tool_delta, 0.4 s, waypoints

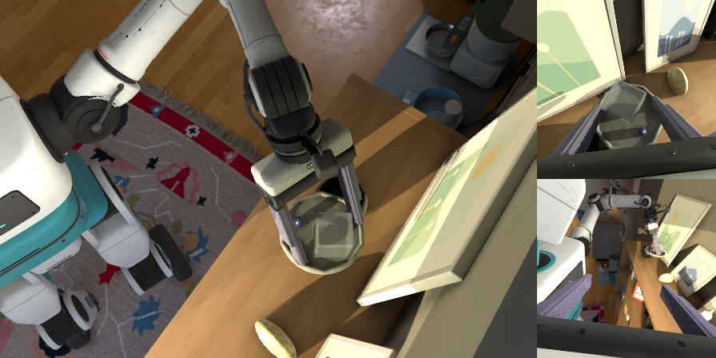R -424 670 62, 70 43 57, 65 -5 -76, 128. L 55 814 229, 25 86 -44, -81 -7 -58, 92. Camera 2017, -4 93 36, 100 4 0

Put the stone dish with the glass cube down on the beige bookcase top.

R500499500 L504500492487502493505
